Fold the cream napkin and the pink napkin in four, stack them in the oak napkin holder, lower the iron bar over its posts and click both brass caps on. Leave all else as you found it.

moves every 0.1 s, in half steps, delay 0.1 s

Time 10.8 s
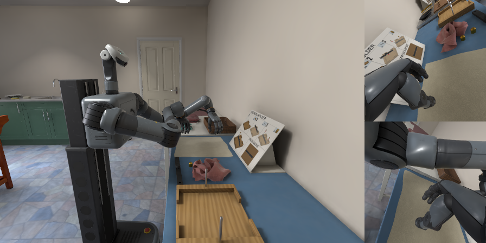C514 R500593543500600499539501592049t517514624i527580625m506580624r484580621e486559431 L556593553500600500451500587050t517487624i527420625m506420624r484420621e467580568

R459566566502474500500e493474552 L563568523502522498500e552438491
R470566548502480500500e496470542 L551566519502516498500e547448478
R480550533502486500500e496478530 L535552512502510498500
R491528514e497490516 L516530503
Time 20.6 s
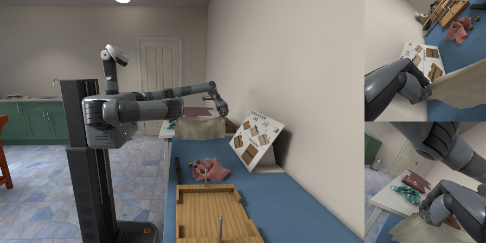C514 R493571571501589545514455588000t516534622i523545623m506545623r487547621e489532440 L576571571527596497469512594000t517466623i524452624m506454624r487453621e472530584

R498562424470500502500e504452466 L502564420490502507500
R498566428466500502500e501454476 L504566424488502507500
R498566428464500502500e497452484 L504566426486500507500
R496568428464500502500e494450494 L502566426486500507500
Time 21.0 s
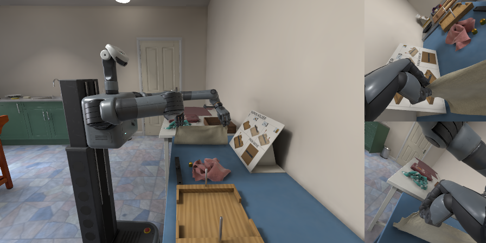C514 R493584555500596526514474595000t516534621i523545623m506546623r487547621e490525432 L576584554522597490468517593000t517466623i524452624m506454624r487453621e473535583

R496566428464500500500e492454498 L500566424488502507500
R498566426466500500500e492462502 L502564424488502507500
R498566426466500500500 L502566422488502509500
R498566424466500500500 L504564422488502509500
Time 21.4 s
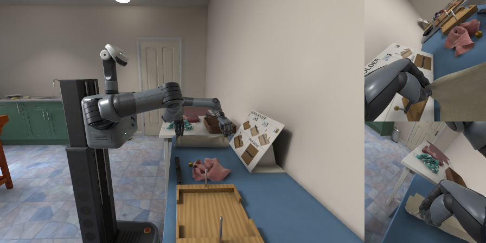C514 R493598539500600502514498599000t516535621i523545623m506546624r487547621e489516431 L576598539516597481468523592000t517466623i524452624m506454624r487453621e476542580

R498566424464500500500 L502564422488502507500
R498562424466500500500 L502558424488502507500
R497554434470500502500 L501550434490500505500
R499544446476502501500 L501540448492500504500
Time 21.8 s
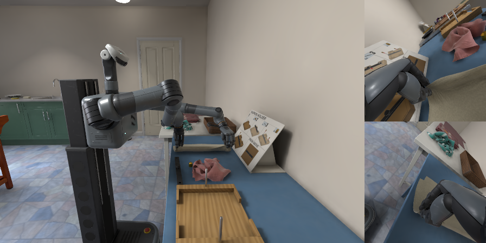C514 R492611523500598479514521597000t515535621i523546623m506546624r487547621e489514431 L576611522510596473468529590000t517466623i524452624m506454624r487453621e481551572

R498526468486500501500 L500524470e511510481
R497510486494500500500
hold
hold
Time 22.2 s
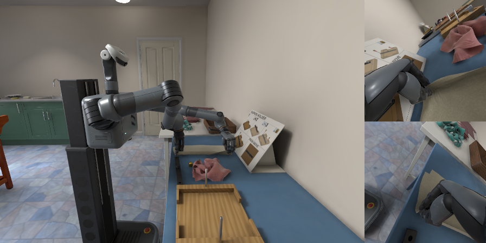C514 R492615517499596471514529595000t515535621i523546623m506546624r487547621e489515432 L576616516509595471467531589000t517466623i524452624m506454624r487453621e483554568

R498500500
R498500498t504522492i499486493m500493496r500502501e498494504 L502498500t503473489i499516492m500506496r500498500
R498500492t503508498i500502500m500507501r499513503 L502498494t501487496i500500499m500492501r499492501
R497498486t501485503i502527504m500527503r497531503 L501496488t500513501i502474503m500472503r498475502
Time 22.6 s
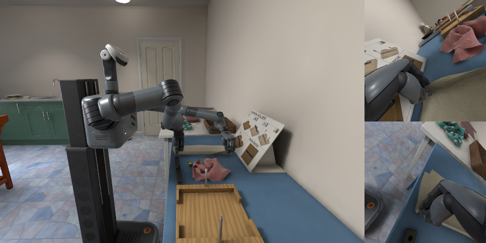C514 R492615517499596470514529595000t515535621i523546623m506547624r487548621e488514432 L576616516509595470467531589000t517466623i524452624m506454624r487452621e483554568

R499498484t501471502i503537502m500535501r497533501 L499496486t500528501i503467501m500464501r497465500
R501498484t501469502i503535500m500529500r498522498 L499496486t500532501i503466500
R501498484t500482500i502519498m500514499r499508498 L499498488t500519500m500486499r499486498
R499498486i501508499m500508499r499507498 L499498486m500492500r499492499
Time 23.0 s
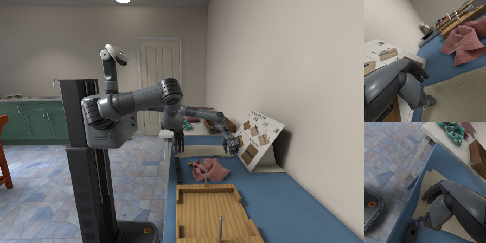C514 R492615514499596471514529595056t517509624i527582626m506581626r484581622e489513430 L576615513509595471467531589055t517490624i527418626m506419625r484418622e483554568

R499498486 L499496486m500495500
R499488486i500501500 L499488484r500497500
R499462484 L499462484
R501444486500504498500e489460477 L499442488500498500500
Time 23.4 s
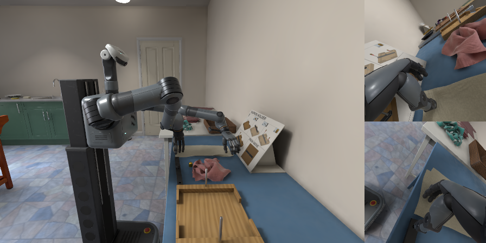C514 R492613511499596470514529595064t517506624i527587625m506587625r484587621e488511427 L576613510509595471467531589064t517494624i527413625m506413625r484413621e484554567

R501452490504514498500e489466479 L496448492502490502500
R504470492506524498500e491476482 L490470497504480506500
R512488495508532498500 L486488501504474508500
R518498499510536495500 L482496507506472508500e480460533
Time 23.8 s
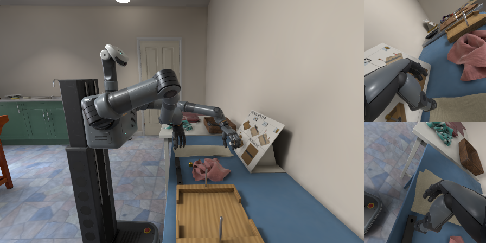C514 R493604509498596474527526593064t517506624i527587625m506587625r484587621e486505422 L575604509509596474457527586064t517494624i527413625m506413625r484413621e482548572

R522502501510536495500 L475502513507472510500e478454533
R526500501510536495500 L471498518506472508500
R532500502510538495500 L465500522506472508500
R538500506512536495500 L461498528506470508500
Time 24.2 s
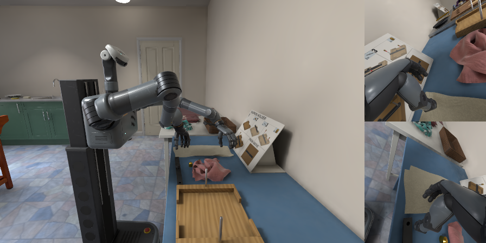C514 R498604509495598482552518584064t517506624i527587625m506587625r484587621e487507419 L569604512508598481439520576064t517494624i527413625m506413625r484413621e477539579

R544500506510536495500 L454502534505470510500
R550500507510536495500 L450502541505472510500
R555502509510536495500 L444502547507472510500
R561502511510536495500e507522510 L441500553506472508500
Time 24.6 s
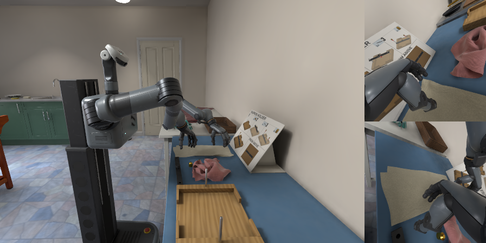C514 R508604511494599491573511568064t517506624i527587625m506587625r484587621e489512417 L559604521505599487423513562064t517494624i527413625m506413625r484413621e469530586

R567502513510536495500e507522512 L435502561506470508500
R571502514510536495500e507526518 L431502570507470510500
R573502514510536495500e505526520 L428502576505472510500
R573502514510532495500e503522522 L432504574504476508500
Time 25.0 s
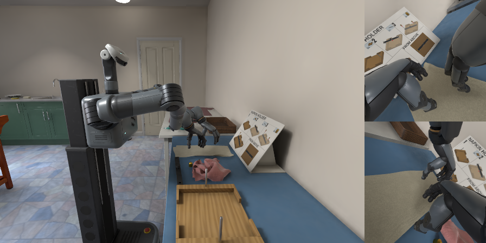C514 R523605514495600499589504546064t517506624i527587625m506587625r484587621e490517420 L545605535502600492410505544064t517494624i527413625m506413625r484413621e455525594

R559502511508524496500e503522520 L443504561504480508500
R540502508506516498500e501512516 L460502542504486506500
R520502503502508498500e501506510 L481502521
hold
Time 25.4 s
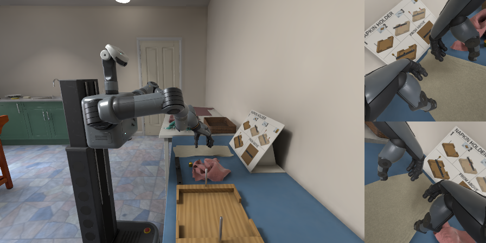C514 R534606516498600505595501531064t517506624i527587625m506587625r484587621e491521424 L534605547499600495405500532064t517494624i527413625m506413625r484413621e441520598

hold
L500500498
R498504496 L500504496
R497520488 L495520490
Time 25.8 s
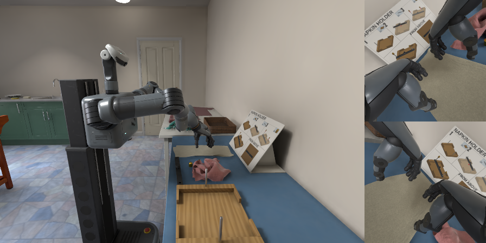C514 R534606516498600504595500531064t517506624i527587625m506587625r484587621e491522424 L534605547498600495405500532064t517494624i527413625m506413625r484413621e441520598

R495536484502500498500 L493536484500498498500
R497544484 L495544484
R497544490 L495544488
R498538496500498500500 L498538494
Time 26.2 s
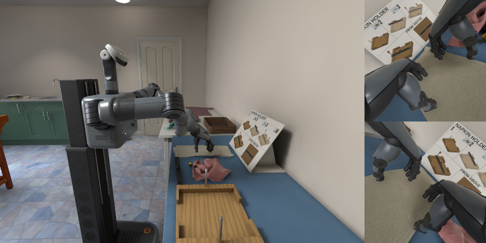C514 R533613513499600505595499531064t517506624i527587625m506587625r484587621e491526422 L533613544499600495405501531064t517494624i527413625m506413625r484413621e443523598

R498530500e500514508 L498532498
R500528500 L500526502
R500524500 L498522500
R498516498 L498516500m500499500
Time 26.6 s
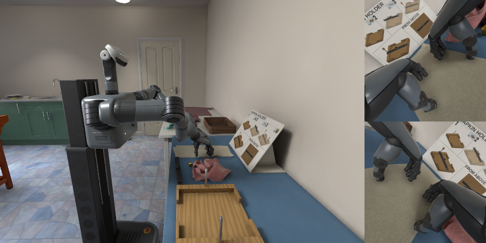C514 R533619513500600505595499532064t516506624i527587625m506586624r484587621e492530423 L533619544500600495405501531064t517494624i527413625m506414625r484413621e445527598

Rm500501500
R500518500
Rt501500500
Rt501504500i500497500m500496501r500496500 Lt501495500i500503499m500504500r500503500
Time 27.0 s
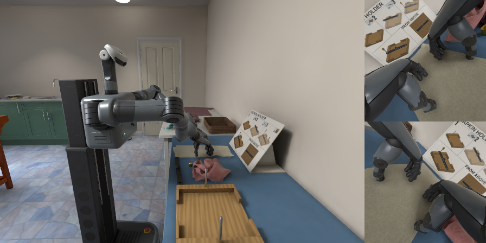C514 R533619513499600505595499532064t516506624i527587625m506587624r484587621e492530423 L533619543500600496405501532064t516494623i527413625m506413624r484413621e446527598

Rt500505500i500496500m500495501r500495500 Lt501494500i500504499m500505500r500505500
Rr500495500 Li500505500
Rt500506500i500496500m500495500r500495500 Lt501494500i499506500m500505500r500505500
Rt501506500i500496500m500495500r500495500 Lt501494501m500505501r500505500
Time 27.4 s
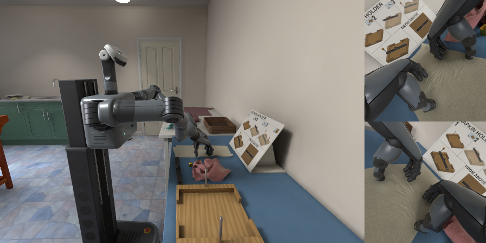C514 R533619513500600505595498532060t516507623i527583625m506584624r484582621e492530423 L533619543500600496405501532059t515493623i527417624m506417624r484418621e446527598

Ri500496500m500495500r500495500 Li500505500r500505500
Ri500495500m500495501r500495500 Lt501494500i500505500m500504500r500505500
Rt501506501i500495500r500495500 Lm500505500r500505500
Ri499494500m500495501r500495500 Lt502495500i500504500m500505500r500505500
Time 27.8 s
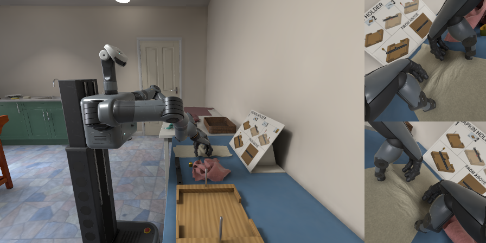C514 R533619513500600505595499532054t516508623i526578625m506580624r485576621e492530423 L533619543500600496405501532054t515493623i526424624m506421624r485424621e446527598

Rt501506500i499494500m500495500r500495500 L502516504t502499500i500504500r501506500
Ri499494500m500495500r500495500 Li500504500m500504500r500506500
Ri499494500m500495500r500495500 Li500504500m500504500r501506500
Rt501507500i499494500m500495500r500495500 Li500504500m500504500r501506500
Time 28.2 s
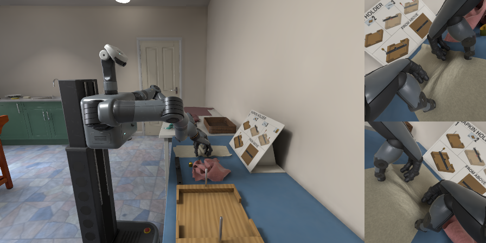C514 R533619513500600505595499532047t516510623i526571625m506577624r485570621e492530423 L533619543500600496405501532050t515493623i526429624m506424624r485431621e446527598

Ri499494499r500495500 Li500504500m500504500r501506500
Rt501507500i499493499m500496500r500495500 Li500504501m500504501r501506500
Rm500496500r500495500 Li500504501m500504501r501506500
R502518498500502500500t501508500i500496500r500495500 Li500505500m500504501r501506500
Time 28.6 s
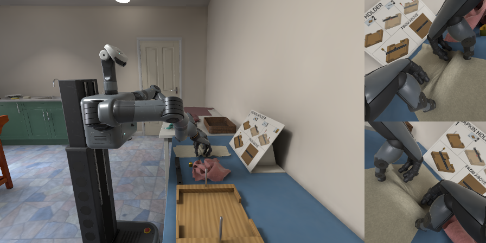C514 R533619513499600505595499532040t516511623i525563624m506574624r486564621e492530423 L533619543500600496405501532047t515493623i525433625m506427624r486438621e446527598

Ri500497500m500496500r500495500 Li499507499m500505500r501506500
Rt501503500i500497500m500496500r500495500 Li499508499m500505500r501506499
Ri500496500m500496500r500495500 Lm500505500r501506499
Ri500496500m500496500r500495500 Li499505500m500505500r501506500
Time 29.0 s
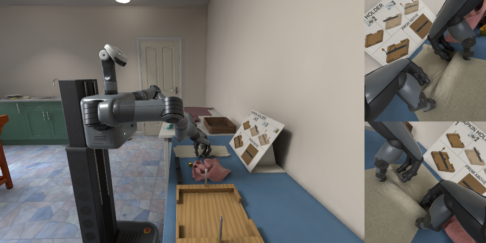C514 R533619513499600505595499532035t516513623i525559624m506570624r486558621e492530423 L533619543500600495405502532041t516493623i525439625m506432624r487445621e446527598

Ri500496500r500495500 Li499506500
Ri500496500m500496500r500495500 Lm500504501r500505500
Ri500496500r500495500 Li499507499m500505500
R502516498i500495500m500496501r500495500 Li500501499m500505500
